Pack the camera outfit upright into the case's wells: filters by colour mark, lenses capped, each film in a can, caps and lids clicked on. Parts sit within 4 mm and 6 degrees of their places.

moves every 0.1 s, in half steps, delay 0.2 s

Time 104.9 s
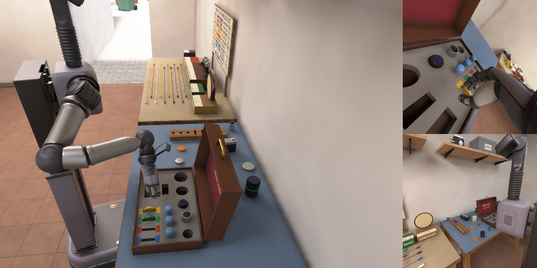C534 R468676417502600504528503404019t512524604i520556605m505555606r492534555e393629402

R551494630502464502500
R549494632502462502500
R545494631502460502500
R545492631502460502500
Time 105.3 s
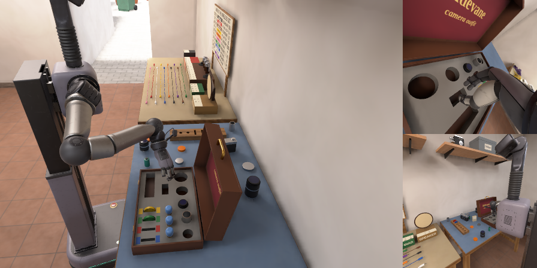C534 R477675439500600505548505412019t512524604i520556605m505555606r492534555e414619403

R543492633502460502500
R543490635500458502500
R541490634497456504500
R541490634498456502500
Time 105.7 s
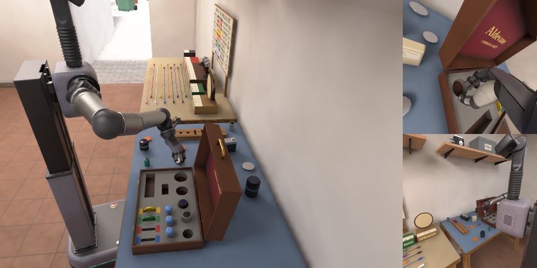C534 R485674462497600505567506426019t512524604i520556605m505555606r492534555e437601415

R543490635498456502500
R547490633498458500500
R551490630498458500500
R556492626498458498500
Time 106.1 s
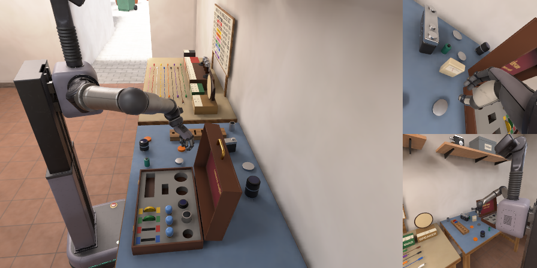C534 R492673485494600502584506446019t512524604i520556605m505555606r492534555e452591434

R562494623498458498500e532508591
R569496618501460496500
R576498615501462496500
R582500610503464494500
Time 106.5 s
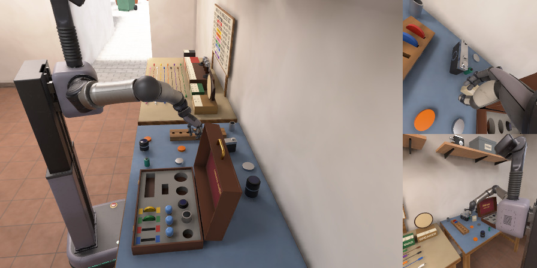C534 R502672507494600499595505469019t512524604i520556605m505555606r492534555e459590452

R585502606503464494500
R589506603503466494500
R588510598503466494500
R575516587503470494500
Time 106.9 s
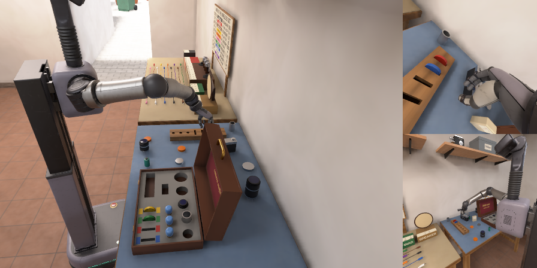C534 R516672527496600498599503490019t512524604i520556605m505555606r492534555e463594468

R557520570505476495500
R535516543503486494500
hold
hold
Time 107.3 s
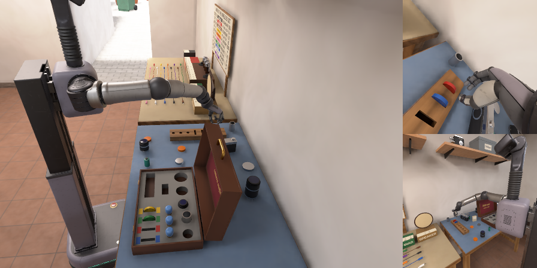C534 R529675543498600500600502509019t512524604i520556605m505555606r492534555e463604484

hold
R498498498500500500500
hold
hold
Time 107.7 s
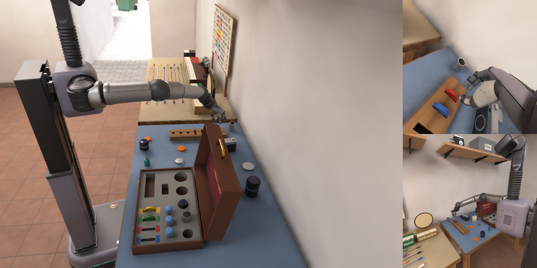C534 R531676545500600500599500512019t512524604i520556605m505555606r492534555e462607487

hold
R498498500
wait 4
R496496499
hold
hold
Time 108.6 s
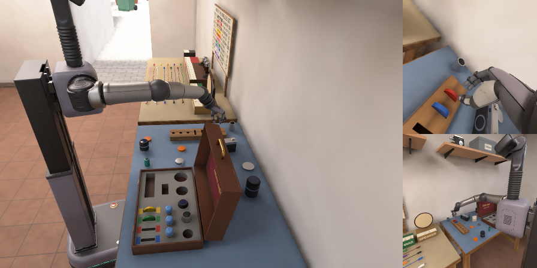C534 R531676545500600500599500512019t512524604i520556605m505555606r492534555e462607487

hold
hold
R498518502t500502500i500499500m500498499
R498538502t501506499i500497500m500496499r500500499
R496556501498498500500t500502500i500499500m500499500r500500501
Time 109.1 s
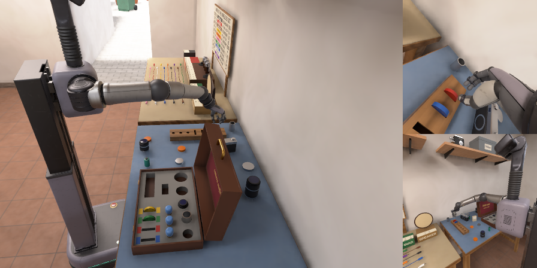C534 R531676545500600500599500512019t512524604i520556605m505555606r492534555e462607487

R498556502t501505499i500497499m500497499r500500499
R498544502t500498501i501500500m500501501r500500501
R498530500i500501500m500501500
hold
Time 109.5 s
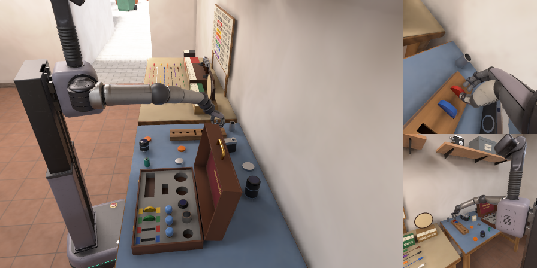C534 R531685545500600499599500513012t513528604i520553605m505552605r492534555e461612489

Rm500501500
Rt500499500
Rt500505500i500497500m500496500
Rt500506500i500496500
Ri500496500m500495500
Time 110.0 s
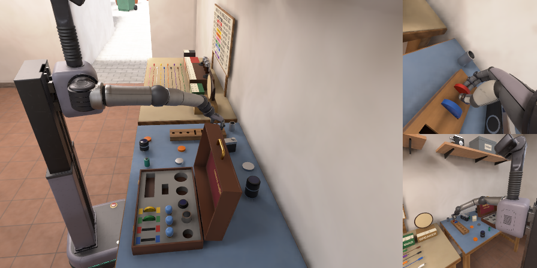C534 R531688545500600499599500513016t513525605i520554605m505554605r492534556e461615490

Rt500506500i500496500m500495500
Rt500505500i500496500m500495500
Rt500500499i500496500m500501500
Rt500505498i500499500m500498499
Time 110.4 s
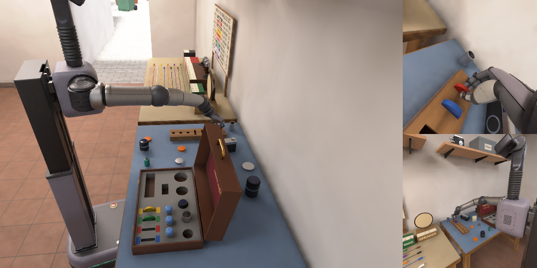C534 R531688545500600499599500513006t513531605i520550605m505549605r492534556e461615490

Rt501511496i499498498m500496497r500500498
Rt501515495i499496498m499493497
Ri499494498m499493497r500500497
hold
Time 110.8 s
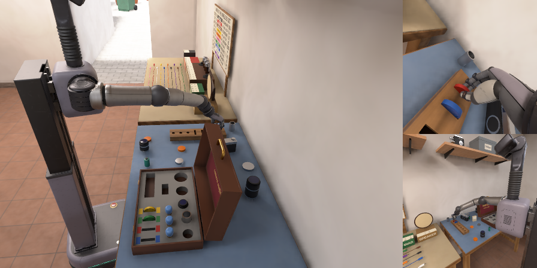C534 R531688545500600499599500513005t513532605i520549605m506549605r492534555e461615490

Rr500500498
Rr500500498
Rr500500498
hold
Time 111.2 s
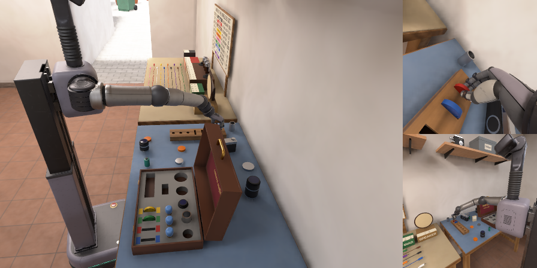C534 R531688545500600499599500513003t513533605i520549605m505548605r492534552e461615490

Rr500500498
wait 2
R498486500r500501498
R498474500
R498456500
R494444497
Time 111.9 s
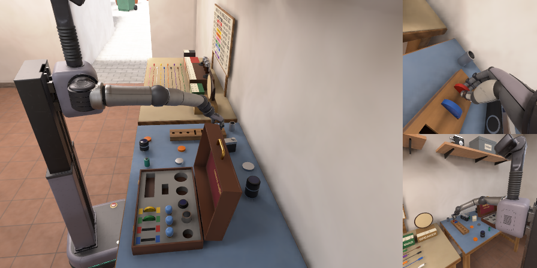C534 R531688545500600499599500513003t513533605i520549605m505548605r492534549e461615490

R481432477502504498500r500501500
R464426451502510498500
R443432424504516499500e508418392
R430440406506522499500
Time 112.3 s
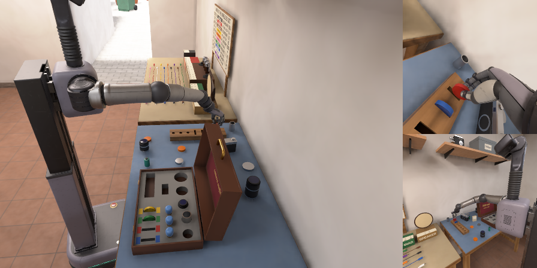C534 R530679544500600500599500512003t513533605i520549605m505548605r492535547e462608486

R421454397508526499500
R419462393508528499500
R420470391506528499500
R420474389506530499500
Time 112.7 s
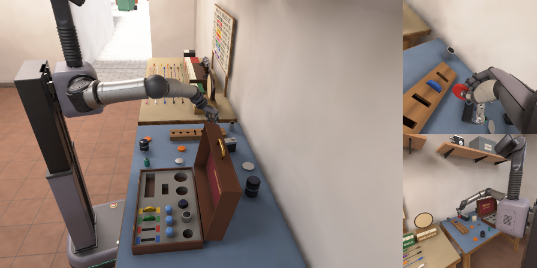C534 R520669530502600503600498501003t513533605i520549605m505548605r492535547e463594467

R422478387504532499500e461488386
R425480383504532499500
R431482380504534497500
R438484377504534497500
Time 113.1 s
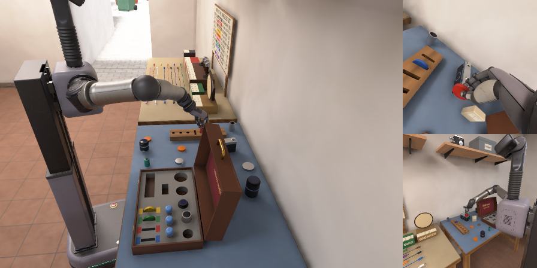C534 R507664510504600507599497483003t513533605i520549605m505548605r492535547e457588447

R444484376504536497500
R452486373504538499500
R461490370502540500500
R467492367502540500500
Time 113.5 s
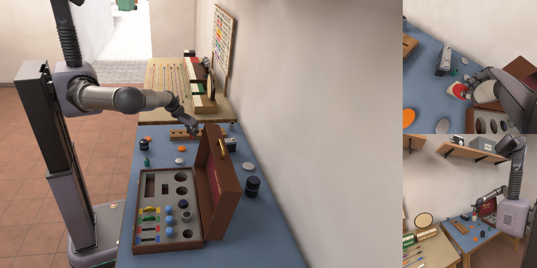C534 R497661489508599509593496464003t513533605i520549605m505548605r492535547e447591427

R473496367500540500500
R477498366500542500500
R479502366498544500500
R480504364496544499500
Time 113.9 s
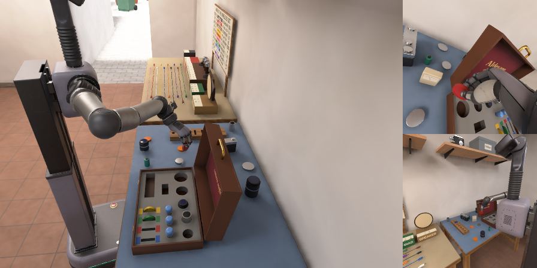C534 R491659466511599510582496443003t513533605i520549605m505548605r492535547e430604410

R478508364492544501500e415578485
R476510364492544501500
R471512367490544503500i499493497r500501499
R465514368490544503500
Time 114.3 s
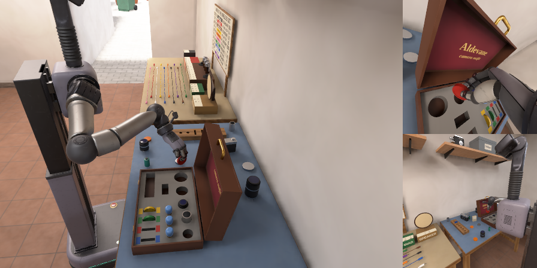C534 R488660443514599506565495424003t513533605i520549605m505548605r492535547e413622404

R456518371488542502500
R452522373486542502500
R445526378485540504500
R443528382485538504500
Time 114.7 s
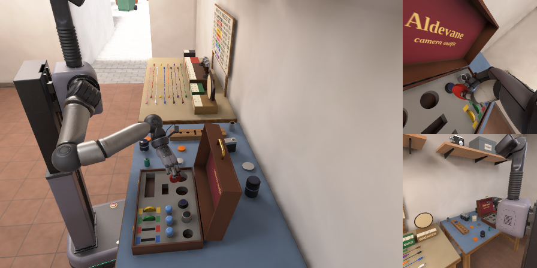C534 R482662420513599497544492411003t513532605i520548605m505548605r492536547e401629403

R440536387485536504500
R439542395485532504500e448514509
R442550418487524504500
R449552443491514505500
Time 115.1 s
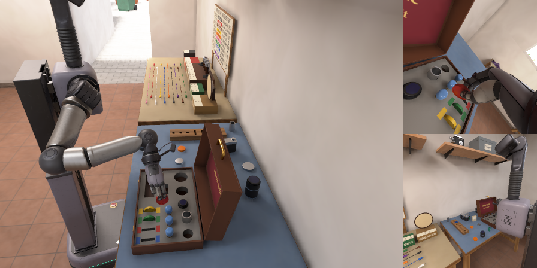C534 R473667398509599487523485404003t513532605i520548605m505548605r492536546e391632404

R468538470
hold
hold
hold
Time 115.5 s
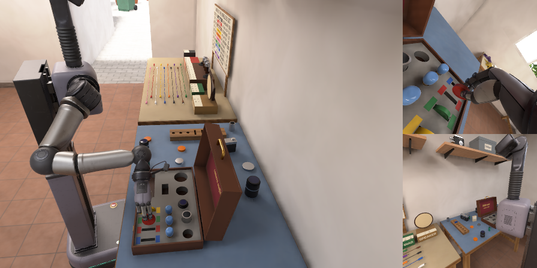C534 R464676386505598480512480403003t513532605i520548605m505548605r492536546e383634405

hold
hold
hold
R504498503
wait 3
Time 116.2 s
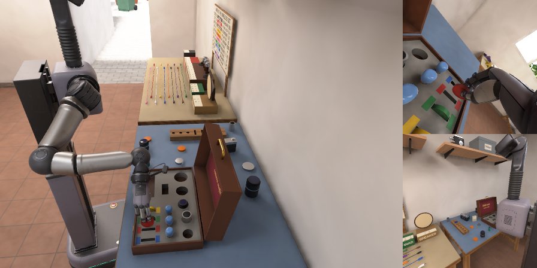C534 R463676385505598480512480403003t513532605i520548605m505548605r492536546e383634405

hold
R499516504496500497500
R499530506494500497500
R499532506
R499520504
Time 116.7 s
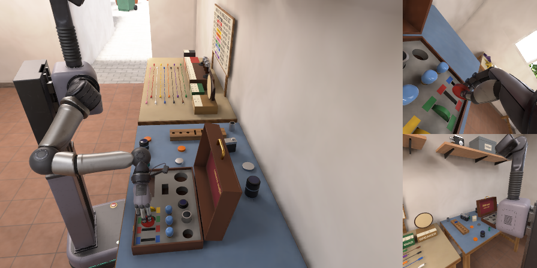C534 R464677385505598480512479403003t513532605i520548605m505548605r492536546e383634405

R501510506
R501506510502500500500
R501508504512500502500
R503512496522500503500
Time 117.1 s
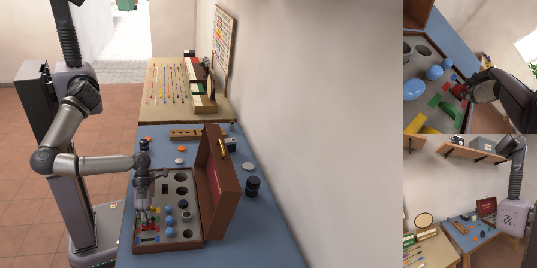C534 R464681386506597478512477403003t513532605i520548605m505548605r492536546e383634405

R504518486528500504500t502512496m500493497e497514506
R504524486528500504500
R503524490522500503500
R501522494514500502500
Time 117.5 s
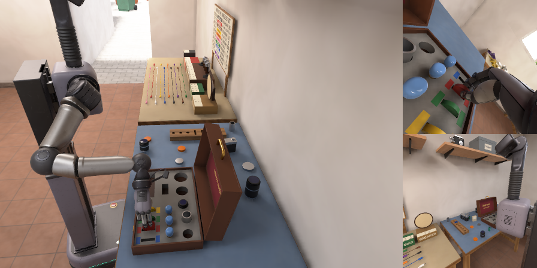C534 R464684386505599488512487402003t513532605i520548605m505548605r492536546e383635406

R502514498
hold
hold
hold
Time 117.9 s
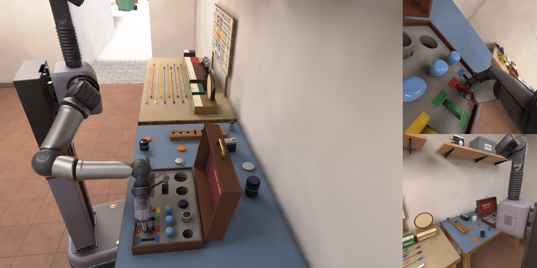C534 R464688384503600498512498401003t513532605i520548605m506548605r492536546e384637406

Rt501507498i499497499m500497499
Rt499500500i500499500m500499500
Rt500499500i500502500m500502500
Rt500498500i500503500m500503500
Rt501497500i500504500m500504500
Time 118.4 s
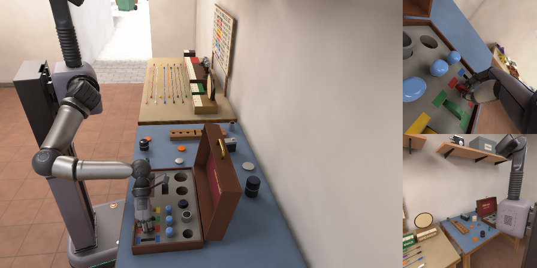C534 R464688384503600498512498401005t512531605i520548605m506548605r492536546e384637406

Rt501494500i500505500m500504500r500499502
Rt501494500i500503501r500499504
Rt500494499i500501500r500499504
Rt500496499r500499505
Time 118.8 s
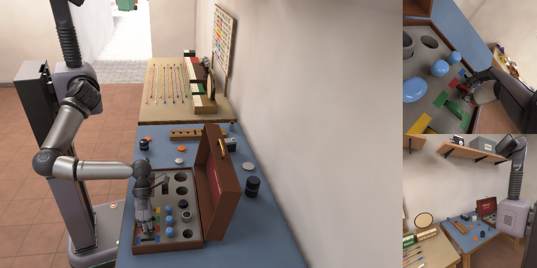C534 R464688384503600498512498401014t513527605i520553605m506553605r492536548e384637406

Rt500499500r500499504
Rt500501500r500499504
Rt500502501
Rt500502500
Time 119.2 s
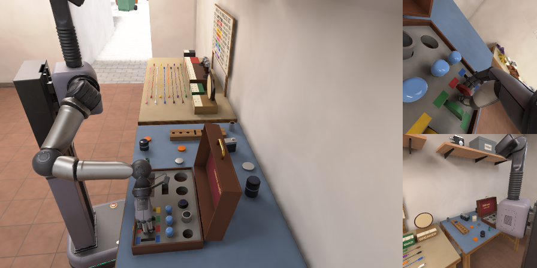C534 R464688384503600498512498401018t513523604i520553605m506554605r492534553e384637406

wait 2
R500488502
R500478502
R500464502
R501454506500498500500t500495500i500505501m499505500
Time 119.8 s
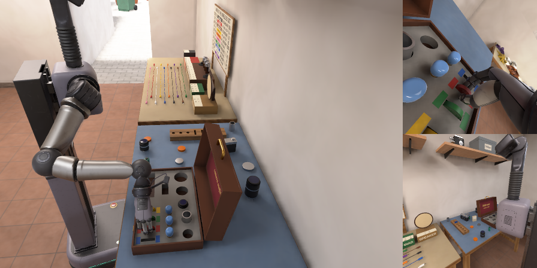C534 R464687384503600498512498401016t513525604i520553605m506554605r492534555e384637406

R510440528500490502500t500487500i500513501m499513500
R519432553499480504500t500482500i500518500m500518500
R531434583499468506500e525486491
R539446604499460508500e538486491
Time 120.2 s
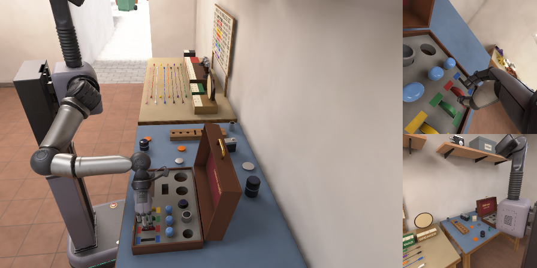C534 R465679386503600498515498401032t513517605i520562606m505562606r492534555e383635405

R545460619499456508500
R546472625499456508500
R544480627497460508500
R542488629497462506500
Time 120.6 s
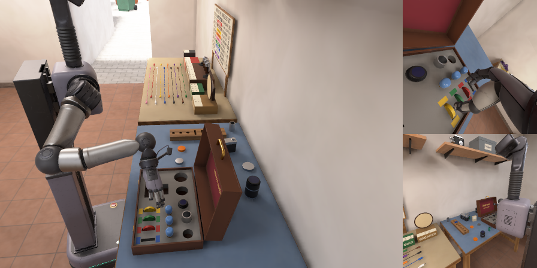C534 R471670404499600498538498408053t513506604i520572605m506573605r492534555e389632404

R537496630497466504500
R535502632498468500500
R529510631498472498500
R525516630498474498500
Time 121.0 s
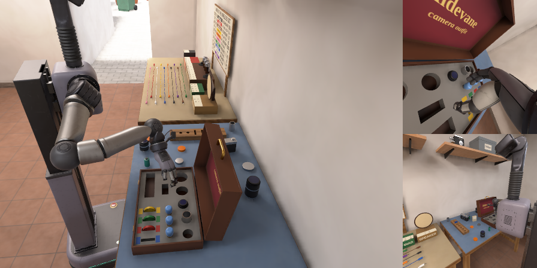C534 R478668426497600495558498418054t513506604i520572605m506573605r492534555e403626402

R517522631500476498500
R511526631502478498500
R505532628504480499500
R501536627506482499500
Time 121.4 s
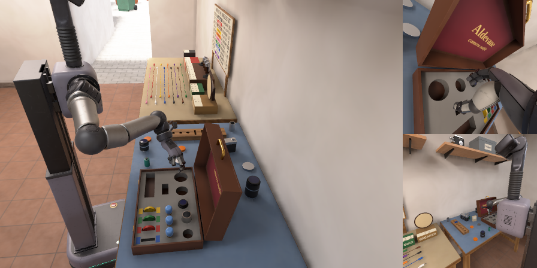C534 R483671448499600493570496428054t513506604i520572605m506573605r492534555e423612406

R499540627508482499500
R498542625510484499500
R502542609508492499500
R505540587506498501500
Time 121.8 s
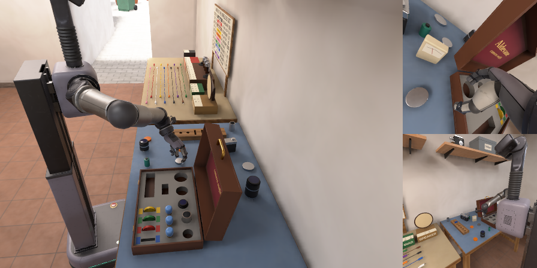C534 R483678470501600496577497437054t513506604i520572605m506573605r492534555e444598421

R505528555504502501500
hold
hold
hold
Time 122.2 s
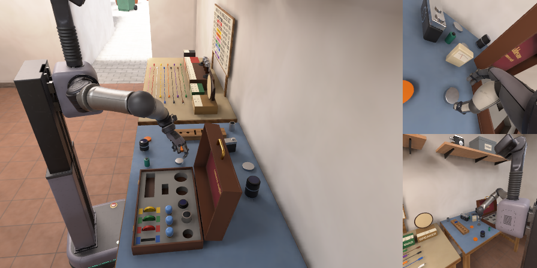C534 R484685485500600499578499438054t513506604i520572605m506573605r492534555e456598438

hold
R498498502
hold
R496498499
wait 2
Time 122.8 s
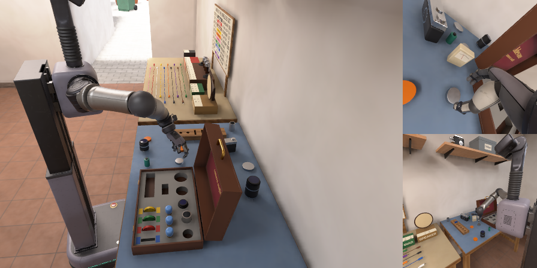C534 R484685485500600500578500438054t513506604i520572605m506573605r492534555e456598438

hold
R496518499t500502500i500499500m500499500
R496540499500498500500t500507500i500496500m500497500
R496556499t500501500i500498500m500498500
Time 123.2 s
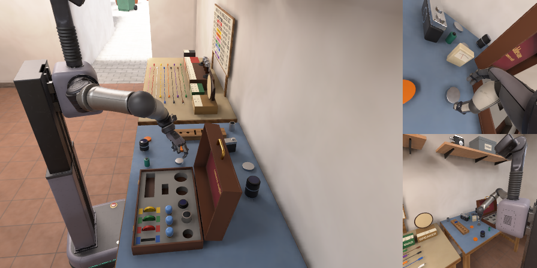C534 R484685484501600500578500438054t513506604i520572605m506573605r492534555e456598438

R498556500t500503500i500496500m500496500e510534513
R498546500t500504500i500495500m500495500e509526511
R498532500i500495500m500495500e505520507
R498514502500500500500t500504500i500495500m500495500
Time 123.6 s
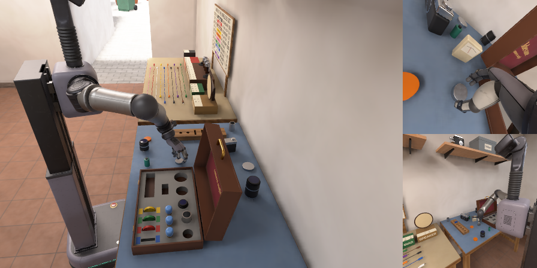C534 R483694484500600500579500438046t513510604i520569605m506569605r492534555e458602441

Rt500504500i500495500m500495500
R498500502t500504500i500495500m500495500
Rt500499500i500501500m500495500
Rt500501500i499500500m500499500
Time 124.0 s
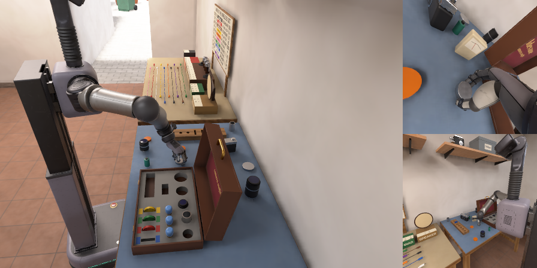C534 R483697484500600500579500438036t513514605i520563605m505563605r492534555e458604442

Rt500507499i499497500m500497499
Rt501515497i499493499m500495498r500500498
Rt501519496i499491498m500492497
Rr500500497
Ri499490499m499491498
